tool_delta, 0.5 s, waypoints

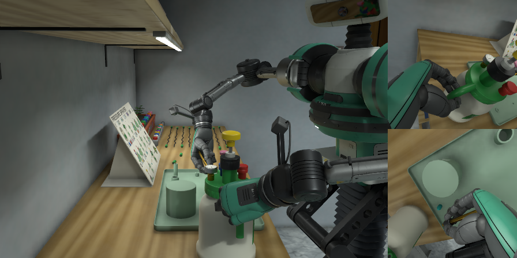R 44 323 1018, 33 38 -86, -31 91 28, 5, tips 15 36 124, 24 56 126, 6 57 125, -10 43 56, -22 41 51. L 96 296 683, 13 58 80, 99 -16 -3, 13, tips 15 -33 124, 24 -60 125, 6 -60 125, -10 -43 56, -22 -42 51. Base. Camera 474, 0 20 98, 100 -1 0

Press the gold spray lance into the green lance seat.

R535442573534521519495t503517494i498490496m500494497r500500500l501499501 L500500500500500500488t502481494i498510496m500508497r500500500l501500501 B500500500
